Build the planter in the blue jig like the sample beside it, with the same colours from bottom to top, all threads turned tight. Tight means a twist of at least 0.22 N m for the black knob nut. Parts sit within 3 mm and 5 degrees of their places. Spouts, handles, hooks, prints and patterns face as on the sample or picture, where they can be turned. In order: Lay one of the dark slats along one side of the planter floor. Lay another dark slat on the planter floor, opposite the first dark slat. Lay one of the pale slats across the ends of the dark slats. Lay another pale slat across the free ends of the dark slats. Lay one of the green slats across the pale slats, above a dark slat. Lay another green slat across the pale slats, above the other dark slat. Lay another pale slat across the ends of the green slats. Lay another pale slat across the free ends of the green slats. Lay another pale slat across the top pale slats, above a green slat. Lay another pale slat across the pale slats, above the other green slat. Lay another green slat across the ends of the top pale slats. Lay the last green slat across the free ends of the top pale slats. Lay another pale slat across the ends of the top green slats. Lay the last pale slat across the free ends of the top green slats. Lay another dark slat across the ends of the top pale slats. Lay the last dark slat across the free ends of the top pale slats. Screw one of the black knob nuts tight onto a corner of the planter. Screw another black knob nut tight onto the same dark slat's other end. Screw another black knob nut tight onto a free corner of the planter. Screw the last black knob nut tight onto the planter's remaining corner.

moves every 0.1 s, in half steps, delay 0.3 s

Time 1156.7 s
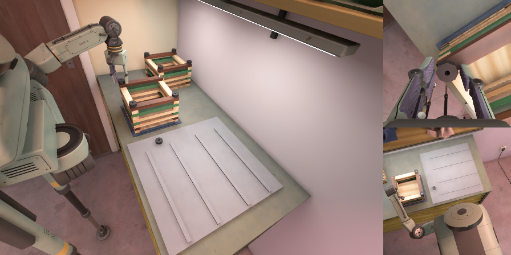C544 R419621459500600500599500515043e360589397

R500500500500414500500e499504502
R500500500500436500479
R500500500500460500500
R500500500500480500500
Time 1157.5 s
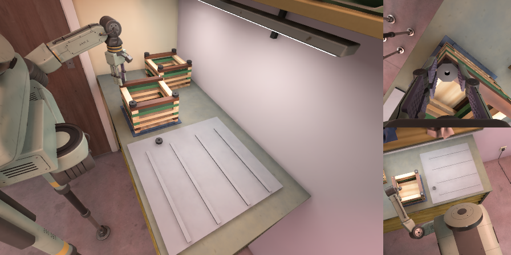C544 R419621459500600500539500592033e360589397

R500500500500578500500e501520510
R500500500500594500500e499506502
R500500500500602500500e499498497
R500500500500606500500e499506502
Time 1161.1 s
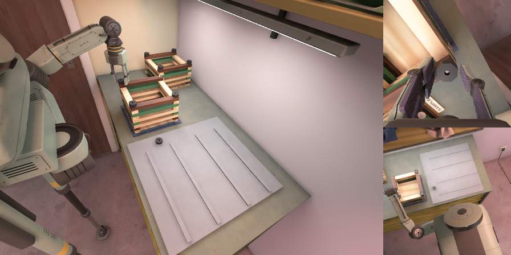C544 R419621460500600500400500509045e360591398

R541470453500466500500e508494503
R561490430499450502500e505500503
R572500418499442502500e508498506
R574502415500440500500e512498508
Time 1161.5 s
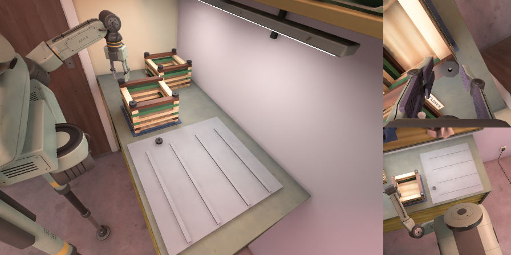C544 R422614456501600500400501500045e362589398

R574500415500440500500e518496512
R574500415498440499500e527498518
R576500416498440499500e532498521
R576502416498440499500e541496525
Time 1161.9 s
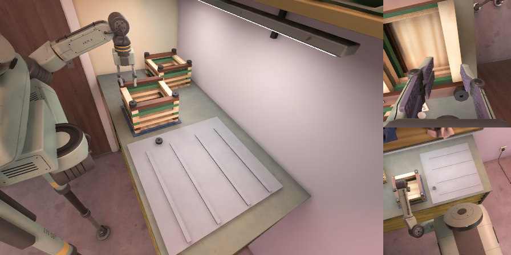C544 R437613438500600501409500459045e364588400

R575500413498440499500e547494527
R575502413498438499500e557502533
R571514420498436499500e557502531
R567532425498432499500e554504527
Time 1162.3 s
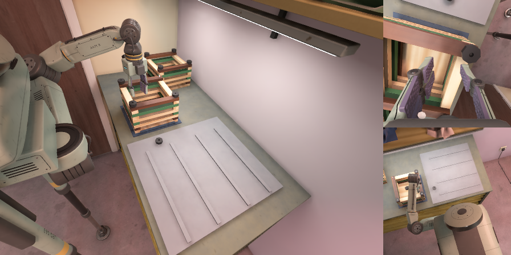C544 R453613420499600501436500423045e373586405

R553562439498430499500e535502516
R537590460498434499500e511500505
R525606473499436497500e501506503
R518604481499440497500e505534518
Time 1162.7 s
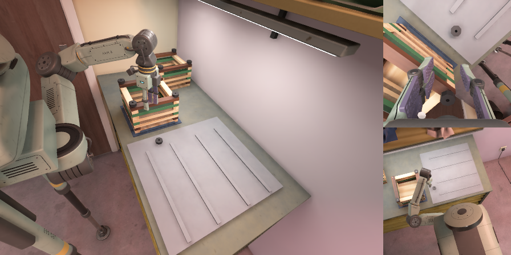C544 R468618403499600501478500402045e384587410

R513590484498448499500e508538520
R511574488498458499500
R507550493501472498500
R503530495501484498500
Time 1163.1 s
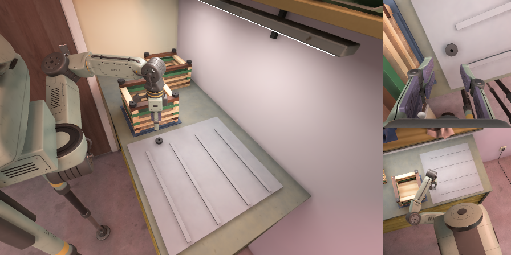C544 R473639397500600500524500403045e385591413

R501514498500492500500
R500504500
hold
hold
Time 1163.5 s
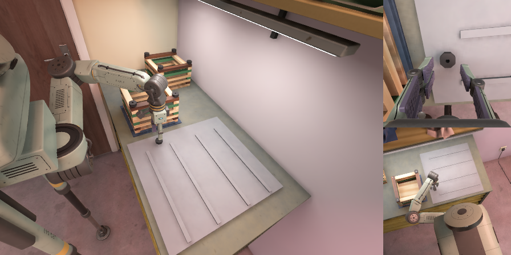C544 R474649395500600500542500409045e386592414

R502504501
R502512501
R500524500
R500534500
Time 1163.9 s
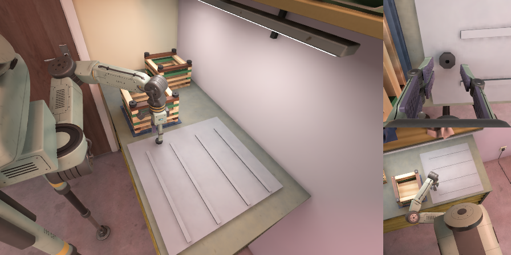C544 R475650395500600500542500409045e386592414

R500540500500498500500e499510504
R500538500
R500526500
R500518500
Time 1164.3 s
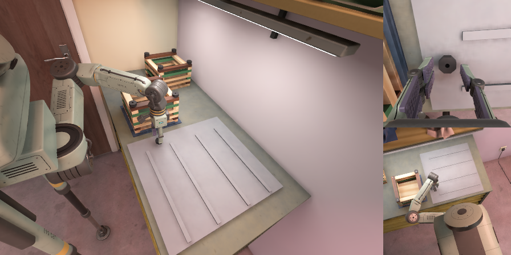C544 R475657396500600500543500410045e386595415

hold
hold
hold
R500500500500500500477
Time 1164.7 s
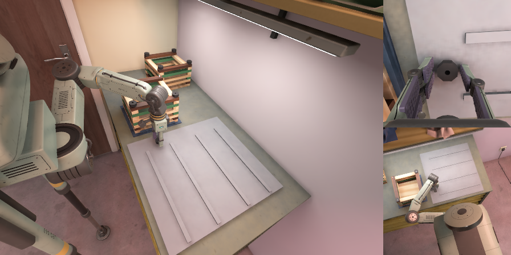C544 R475661396500600500543500410045e386596415

R500502500
hold
hold
hold
hold
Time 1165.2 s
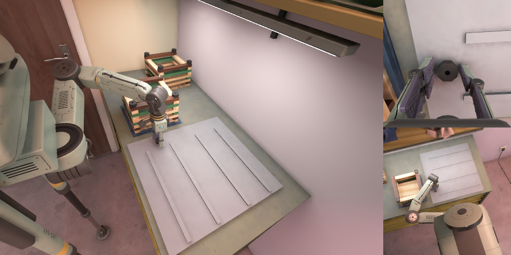C544 R475661396500600500543500410038e386597415

hold
hold
hold
hold
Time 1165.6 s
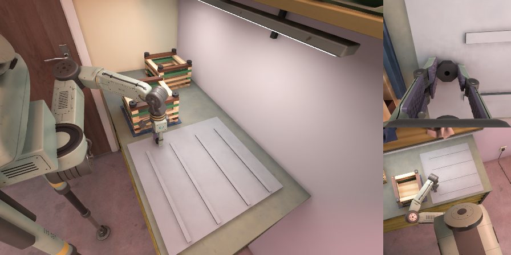C544 R475661396500600500543500410032e386597415

R500490500
R500478500
R499458502500492500500
R498438506500478500500e497486493
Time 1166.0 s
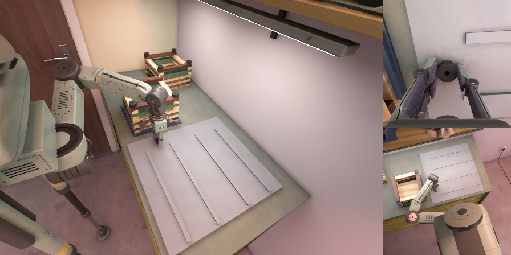C544 R475661395500600500543500410032e386596415

R498416513500456500500e496482492
R497404519500438500500
R496396524500428500500e497454479
R496394524499426502500e507478493
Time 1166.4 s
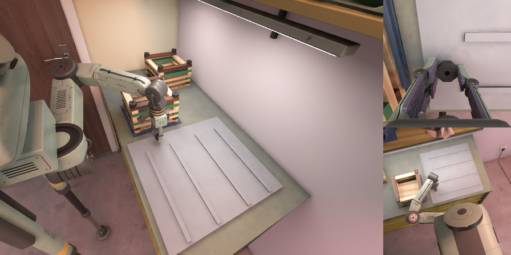C544 R474650396500600500553500415032e385593414

R494394530499422502500e515494503
R492404540500420500500e515494503
R488428562502418501500e508498503
R484454585500414500500e500500500
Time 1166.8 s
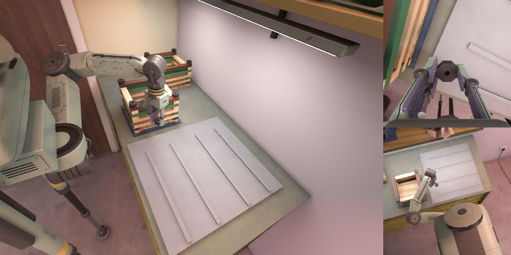C544 R474627401500600500589500454032e386587411

R480482602500418500500e494504498
R478498608502424501500
R476504611502424501500e497502501
R478504613502422501500e503502502
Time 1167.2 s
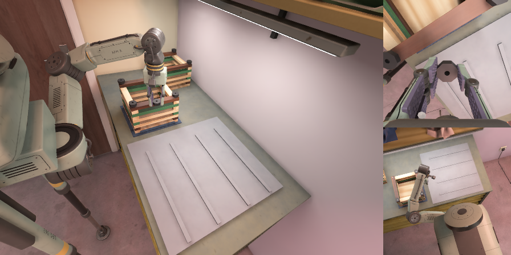C544 R471614416501600499599499513032e387587412

R479506611502424501500e509496501
R479506611502426501500e518492502
R480504609504426501500e525502509
R479504611504426501500e533504512
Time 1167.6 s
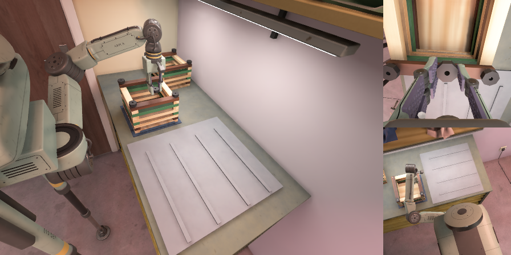C544 R466614440500600499576501565032e388587412

R479506611503424499500e541500511
R479504606502428501500e549498509
R481504593503438502500
R484504574503450502500
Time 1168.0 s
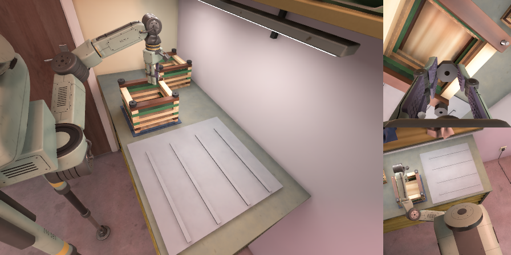C544 R461615463500600499532501595032e395587414

R490504551503466499500
R495502533503478499500
R497502515
R499500504502498501500
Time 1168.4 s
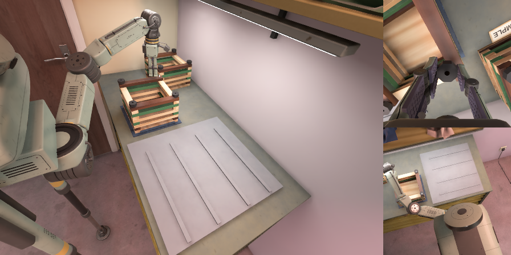C544 R458615481500600499489501599032e405588416

hold
hold
R502502501500498500500
R504500501500496500500
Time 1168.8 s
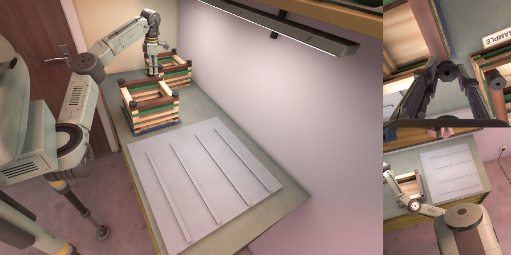C544 R457615483500600500483500598032e407588416

R507500500500492500500
R509500501500490500500
R513500502500486500500
R517500504500484500500
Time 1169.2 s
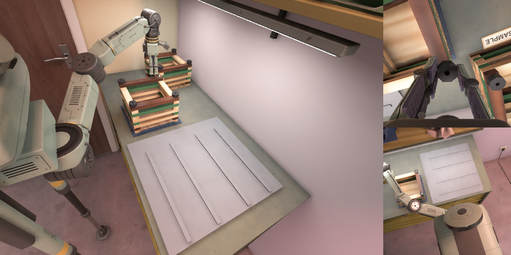C544 R458615484500600500481500598032e407588416

R517500504500482500500
R515500503500482500500
R515500503500484500500
R515500503500484500500
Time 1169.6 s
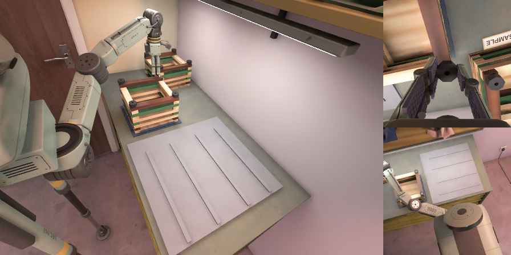C544 R461615484500600500470500595032e411588417

R513502502500486500500
R509504501500488500500
R506510502
R503516499500496500500
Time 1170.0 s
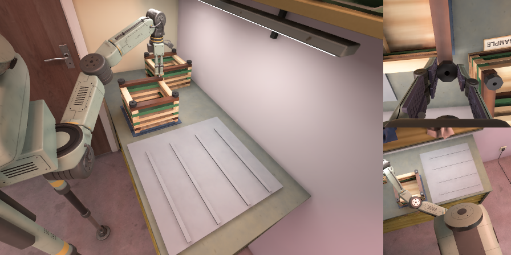C544 R464615485500600500458500591032e415588417

R501516498e488500499
R500514500
R499512502
R500512500
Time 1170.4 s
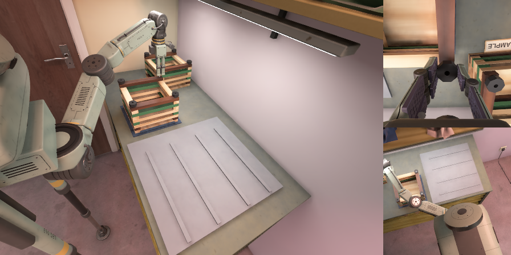C544 R465618485500600500454500589032e414589417

hold
hold
R500502500500526500500
R500502500500552500500
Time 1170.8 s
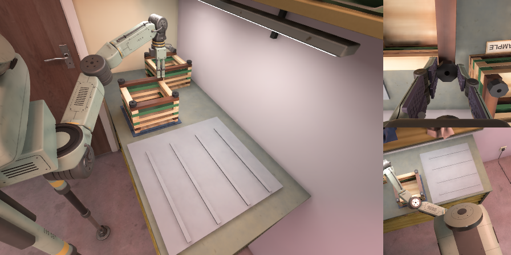C544 R465620485500600500454500589032e413589417

R500502500500578500500
R500502500500596500500e499502502
R500502500500606500500
R500502500500608500500
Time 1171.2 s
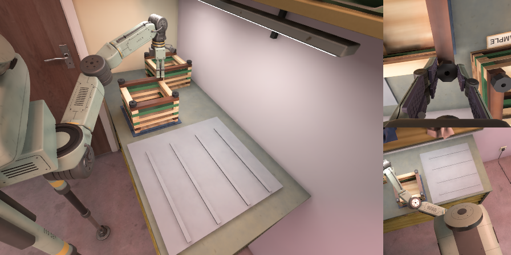C544 R465620485500600500477500597032e413590418

R500502500500606500500e499506502
R500502500500606500500
R500502500500608500500e500502500
R500502500500608500500
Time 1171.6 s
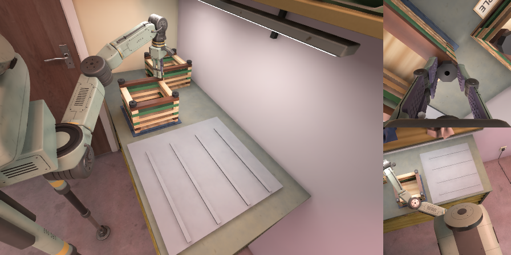C544 R465620485500600500552500585032e413591418

R500502500500606500500
R500502500500608500500e499502502
R500502500500606500500
R500502500500608500500
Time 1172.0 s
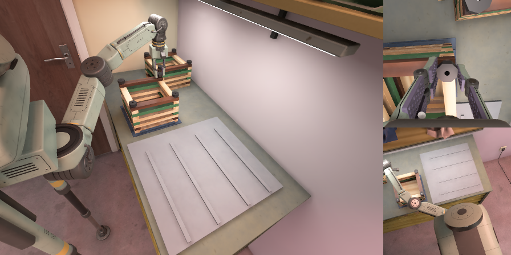C544 R465620485500600500597500522032e413592418

R500502500500606500500e499502502
R500502500500606500500
R500502500500606500500
R500502500500608500500e499504502
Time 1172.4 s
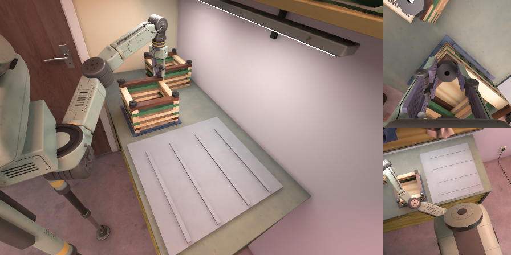C544 R465620485500600500584500446032e413593419

R500502500500608500500
R500502500500606500500
R500502500500608500500e500500500
R500502500500606500500
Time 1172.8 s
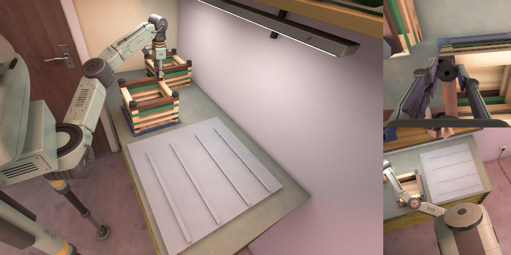C544 R465620485500600500522500402032e413593419

R500502500500606500500
R500502500500606500500e499502502
R500502500500608500500
R500502500500608500500
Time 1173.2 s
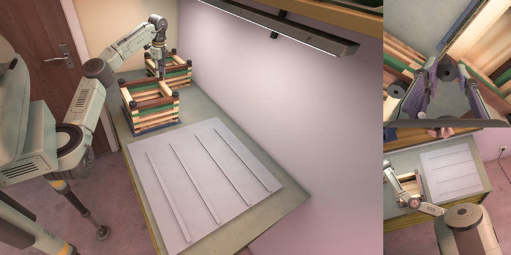C544 R465620485500600500446500416032e413594419

R500502500500606500500e500500500
R500502500500602500500
R500502500500588500500
R500502500500564500511
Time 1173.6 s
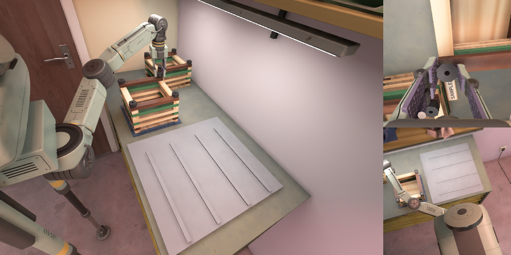C544 R465620485500600500402500480032e413594419

R500502500500540500500
R500502500500520500500
hold
R500500500500502500500
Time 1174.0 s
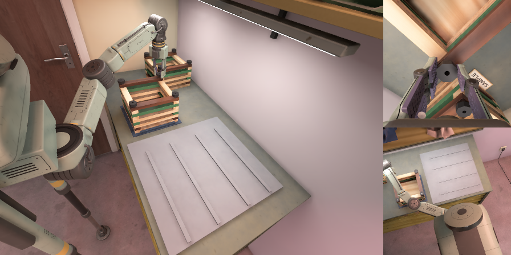C544 R465621485500600500407500537035e413595419

hold
hold
hold
hold
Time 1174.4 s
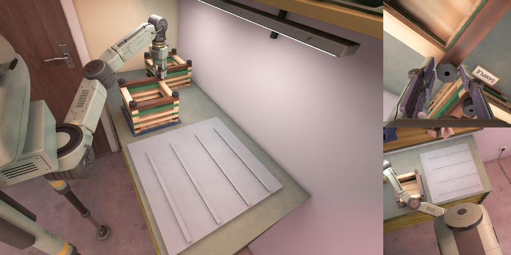C544 R465621485500600500409500542043e413595419

R500500500500476500500e498492499
R500500500500448500500
R500498500500422500500
R500500500500404500500
R500500500500396500500e498498499
R500500500500392500500
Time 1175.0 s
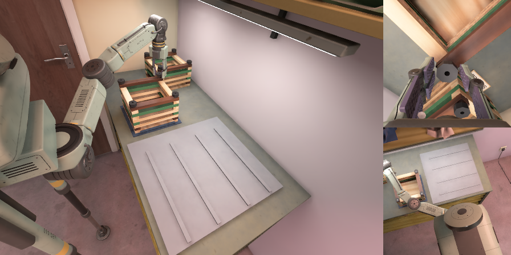C544 R465621485500600500400500509043e413594419

R500498500500394500500e499494497
R500500500500396500500
R500500500500394500500
R500500500500394500500e499496497
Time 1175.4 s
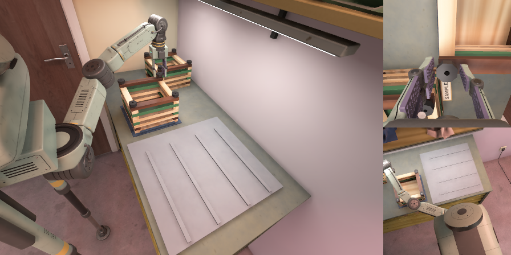C544 R465621485500600500424500436043e413594419

R500500500500392500500
R500500500500394500500
R500500500500394500500e498496499
R500500500500392500500
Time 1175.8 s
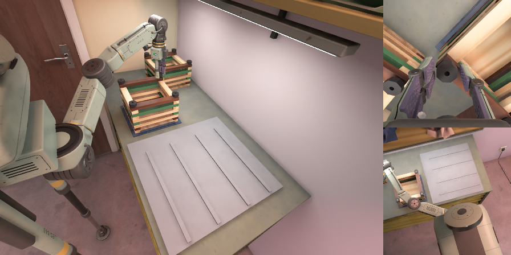C544 R465621485500600500492500400043e413593419

R500498500500392500500
R500500500500394500500e499496497
R500500500500392500500
R498500499500392500500
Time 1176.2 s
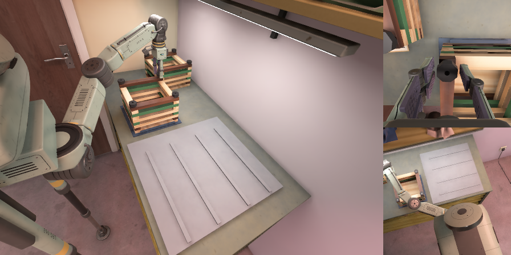C544 R465620485500600500565500424043e413593419

R500502500500394500500e499496497
R500500500500394500500
R500498500500394500500
R500500500500394500500e499496497
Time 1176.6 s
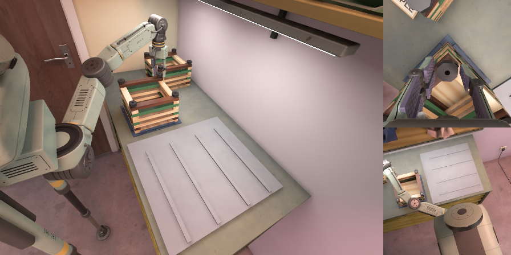C544 R465621485500600500600500493043e413592418

R500500500500392500500
R500498500500392500500
R500500500500392500500e498494496
R500502500500394500500
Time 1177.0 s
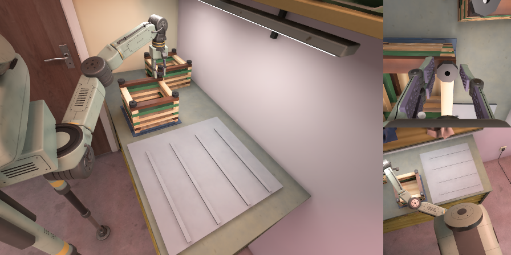C544 R465621485500600500575500566043e413591418

R500500500500396500500
R500500500500398500500
R500500500500414500500e496492495
R498500499500436500479
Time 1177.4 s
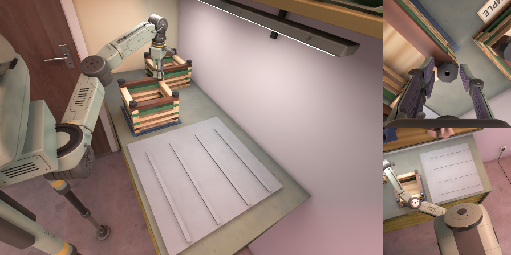C544 R465620485500600500506500600043e413591418

R498498499502460501500
R500500500500482500500
R500500500500494500500
R500500500
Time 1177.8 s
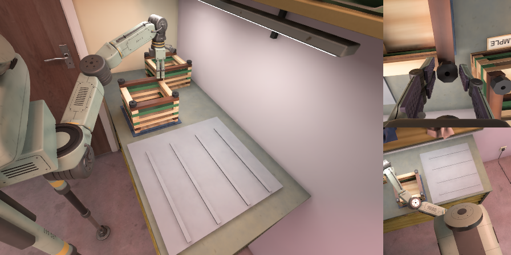C544 R465620485500600500457500590035e412589417

hold
hold
R500500500500524500500
R500500500500552500500
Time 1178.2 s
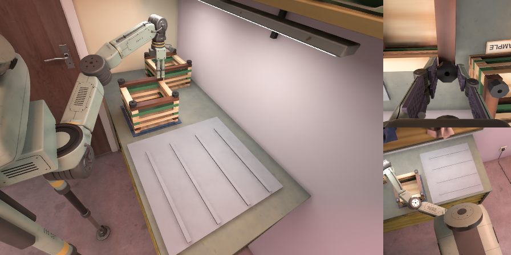C544 R465620485500600500455500589032e413589417

R500500500500578500500
R500500500500596500500e500502500
R500500500500604500500
R500500500500608500500
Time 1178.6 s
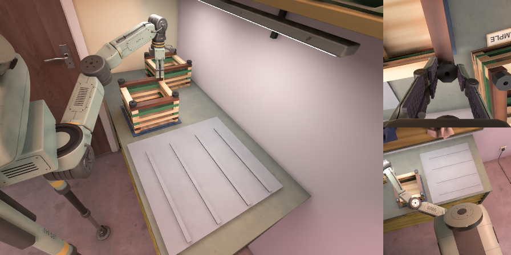C544 R465620485500600500487500599032e413590418

R501500498500608500500e498506503
R501500498500608500500
R501500498500608500500e500500500
R499500497500608500500
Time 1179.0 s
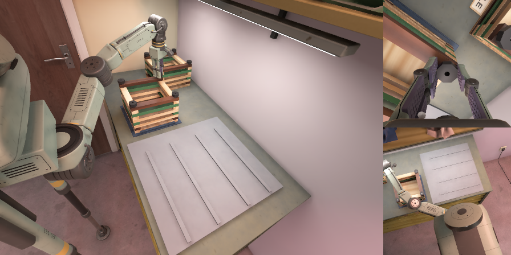C544 R465620485500600500560500580032e413591418

R499500497500606500500
R499500497500608500500e498502503
R499500497499608502500
R498500496499608502500
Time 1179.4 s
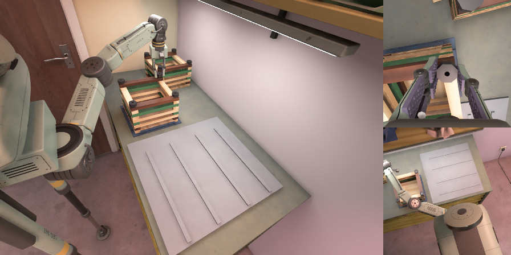C544 R465621485500600500599500513032e413592418

R498500496500604500500e496502502
R498500496499608502500
R497500498499606502500
R497500498500608500500e497498501
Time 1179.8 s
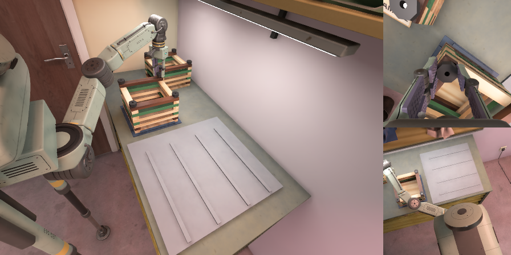C544 R465621485500600500579500438032e413593419

R497500498500606500500
R497500498499606502500
R497500498499606502500
R496500499500608500500e497500501
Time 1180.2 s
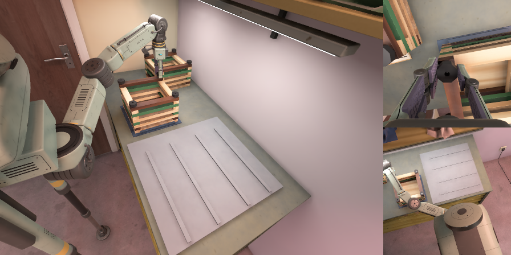C544 R465621485501600500512500401032e413593419

R497500501500606500500
R497500501502608501500
R497500501500604500500e498500499
R497500501500608500500
